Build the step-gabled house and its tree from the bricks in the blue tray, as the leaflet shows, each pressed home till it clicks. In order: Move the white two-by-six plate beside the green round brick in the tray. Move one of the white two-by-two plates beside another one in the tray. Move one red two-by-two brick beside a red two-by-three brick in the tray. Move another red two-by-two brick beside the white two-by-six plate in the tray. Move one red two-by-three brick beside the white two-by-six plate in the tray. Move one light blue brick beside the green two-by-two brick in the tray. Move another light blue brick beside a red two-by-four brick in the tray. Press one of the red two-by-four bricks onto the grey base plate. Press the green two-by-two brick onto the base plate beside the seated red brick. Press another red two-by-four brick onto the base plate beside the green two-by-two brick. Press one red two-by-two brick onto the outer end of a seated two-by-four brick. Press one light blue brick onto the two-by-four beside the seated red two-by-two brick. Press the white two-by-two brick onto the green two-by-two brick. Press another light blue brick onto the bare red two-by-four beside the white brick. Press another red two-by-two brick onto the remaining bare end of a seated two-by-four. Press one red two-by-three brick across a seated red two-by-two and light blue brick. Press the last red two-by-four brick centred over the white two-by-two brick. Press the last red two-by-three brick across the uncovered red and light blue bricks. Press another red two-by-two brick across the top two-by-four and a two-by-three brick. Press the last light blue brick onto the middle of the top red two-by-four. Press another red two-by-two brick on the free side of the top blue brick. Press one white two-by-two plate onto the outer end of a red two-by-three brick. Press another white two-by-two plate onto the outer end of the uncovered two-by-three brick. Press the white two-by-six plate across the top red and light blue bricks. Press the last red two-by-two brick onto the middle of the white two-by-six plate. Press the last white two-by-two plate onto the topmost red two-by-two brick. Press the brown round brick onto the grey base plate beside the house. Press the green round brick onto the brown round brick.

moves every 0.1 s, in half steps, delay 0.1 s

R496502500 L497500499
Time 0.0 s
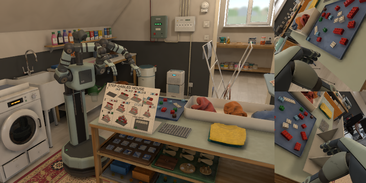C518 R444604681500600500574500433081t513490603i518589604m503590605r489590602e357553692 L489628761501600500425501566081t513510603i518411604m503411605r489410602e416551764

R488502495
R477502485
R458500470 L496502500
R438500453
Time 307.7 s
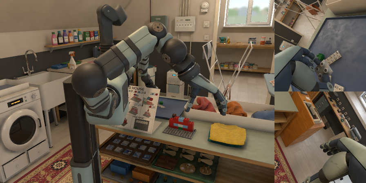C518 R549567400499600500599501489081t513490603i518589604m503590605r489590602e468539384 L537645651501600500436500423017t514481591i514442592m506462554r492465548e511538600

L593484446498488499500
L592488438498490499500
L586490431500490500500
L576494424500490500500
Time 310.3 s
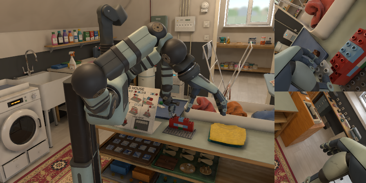C518 R549567399499600500599501489081t513490603i518589604m503590605r489590602e468539384 L555652580502600499452500412017t514481591i514442592m506462554r492465548e536540541

hold
hold
hold
L497508500488498496500
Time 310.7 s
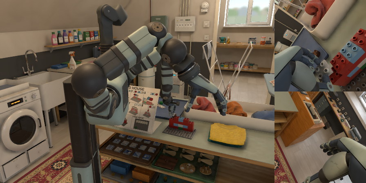C518 R549567399499600500599501489081t513490603i518589604m503590605r489590602e468539384 L556652581502600499452500412017t514481591i514442592m506462554r492465548e536540542

L497514498476496495500
L494522501481496496500
L498528503
L499524502
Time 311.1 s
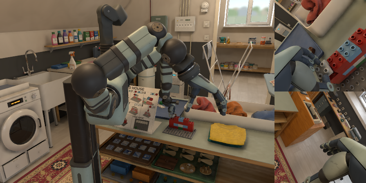C518 R549567400499600500599501489081t513490603i518589604m503590605r489590602e468539384 L555656580505599488454491412017t514481591i514442592m506462554r492465548e537541550

L498516499
hold
hold
hold
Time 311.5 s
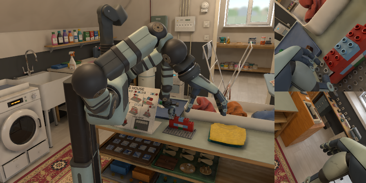C518 R549567399499600500599501489081t513490603i518589604m503590605r489590602e468539384 L555658580505599488454491412017t514481591i514442592m506462554r492465548e538543550

hold
L499504504500502500500
L500506503
L500510503499502502500
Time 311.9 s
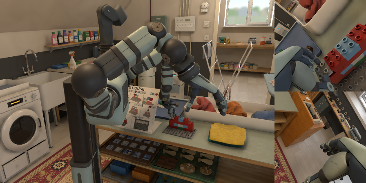C518 R549567399499600500599501489081t513490603i518589604m503590605r489590602e468539384 L555659580505599488453491412017t514481591i514442592m506462554r492465548e539543550

L499510502
hold
hold
L497504500500498500500
L498502499
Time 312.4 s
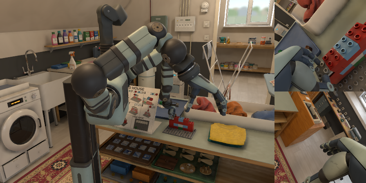C518 R549567399499600500599501489081t513490603i518589604m503590605r489590602e468539384 L556659580504599487452491412017t514481591i514442592m506462554r492465548e539544551

L497504498500498500500
hold
hold
L497510500t501496498i501507497r500499500
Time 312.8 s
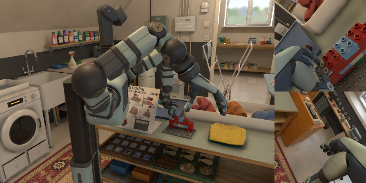C518 R549567399499600500599501489081t513490603i518589604m503590605r489590602e468539384 L555659580504599488454491412017t514481591i514442592m506462554r492465548e539544550

L497516500497500500500t501490496i502512495m500501501
L497520500496500502500t502484494i503517492
L499520502m500500499r500500499
L499518502i502516494
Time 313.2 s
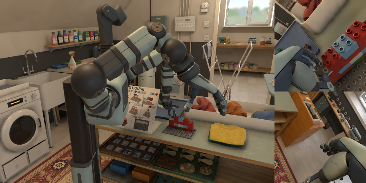C518 R549567399499600500599501489081t513490603i518589604m503590605r489590602e468539384 L555661580504599486454490412015t515481590i516443590m506463555r492464548e540545551

Lt500484495
L500510500500500500500r500499499
L499504502503500500500
L499504502
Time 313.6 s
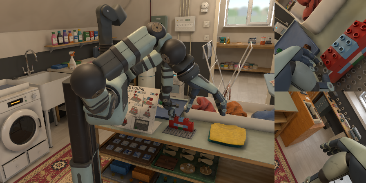C518 R549567399499600500599501489081t513490603i518589604m503590605r489590602e468539384 L555660580504599487454490412016t514481591i514443590m506462554r492464547e539545551

hold
hold
Lt501491497i502508497
L498504503t500500499i500501500
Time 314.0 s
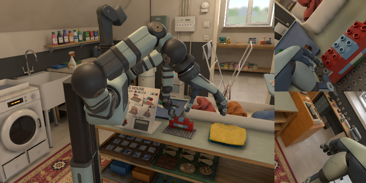C518 R549567399499600500599501489081t513490603i518589604m503590605r489590602e468539384 L555660580504599487454491412016t514482591i515443591m506462554r492463547e539545550

Lt500501500i500499500
L499502502
Lt500501500
L499500502t500502500i500499500
L499494502t499506500i499495500
L497488500t498508500i499490500m500501504r500501504
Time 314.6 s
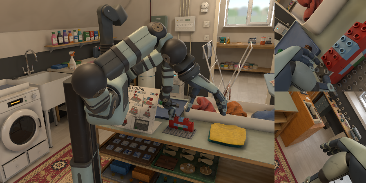C518 R549567399499600500599501489081t513490603i518589604m503590605r489590602e468539384 L556659580504599487454491412020t514484591i514440591m506462554r492463547e539544550

L492480494506500499500t499505499i499492500m500500505
L491476486510502500500m499500505r500501504
L485486477513502502500m499500505r500501504
L484500474513502502500r500501504
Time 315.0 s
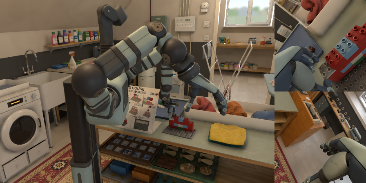C518 R549567399499600500599501489081t513490603i518589604m503590605r489590602e468539384 L554655577503600494453496412029t513489590i513433591m505463559r492465552e537542542

L487508481510502503500i500500501m500500503r500501504
L493512490506500502500
L497518500m500500501
L498522503
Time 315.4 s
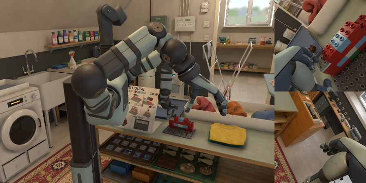C518 R549567399499600500599501489081t513490603i518589604m503590605r489590602e468539384 L552657574502600499453500412029t513489590i513433592m505463562r492466555e538545535

L498522503500500500500
L497524500
L497526498
L495530496i499498502
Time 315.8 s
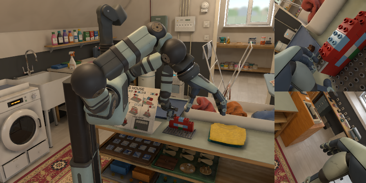C518 R549567399499600500599501489081t513490603i518589604m503590605r489590602e468539384 L552659575503600501453502412028t513489590i513433589m505463562r492466555e539549534

L495528496496500502500
L495522496i499498504
L495502496i499499505
L495484496i499499506
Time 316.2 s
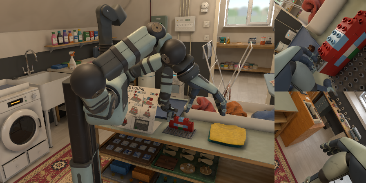C518 R549567399499600500599501489081t513490603i518589604m503590605r489590602e468539384 L552659574503600501452503412029t513489590i513431590m505463562r492466555e539549533

L496480499
L494484501i500501501
Li500501498
L499498502
